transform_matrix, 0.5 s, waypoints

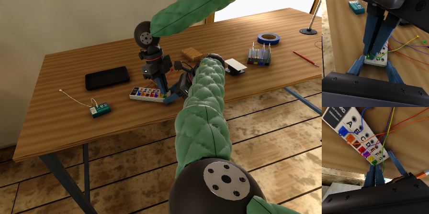R 806 -446 54, -25 9 -97, -34 -94 0, 5. L 796 -464 15, 74 6 -67, 8 -100 0, 60. Camera 582 124 500, 30 -69 -65, -94 -33 -8
right matrix: 0.908 -0.339 -0.245 0.806 -0.328 -0.941 0.086 -0.446 -0.260 0.003 -0.966 0.054; gripper: 0.005
left matrix: 0.666 0.083 0.741 0.796 0.056 -0.997 0.062 -0.464 0.744 0.000 -0.669 0.015; gripper: 0.060

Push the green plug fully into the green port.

right matrix: 0.908 -0.339 -0.245 0.807 -0.328 -0.941 0.086 -0.447 -0.260 0.003 -0.966 0.047; gripper: 0.000
left matrix: 0.670 0.084 0.737 0.796 0.059 -0.996 0.060 -0.465 0.740 0.003 -0.673 0.011; gripper: 0.046
